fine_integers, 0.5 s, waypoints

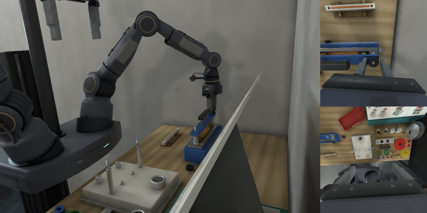R 360 -182 478, 0 0 -100, 0 -100 0, 110. L 501 429 136, 0 0 -100, 11 99 0, 39. Base. Camera 764 -595 445, -44 86 -26, 90 44 -7
36019,-18207,47815,31409,7,-34,11000,50075,42873,13595,-1730,-31350,17,3924,0,0,0

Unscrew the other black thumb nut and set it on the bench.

36011,-18185,47822,31405,11,-27,11000,50116,42904,13543,-17578,-25993,0,3924,79,46,11
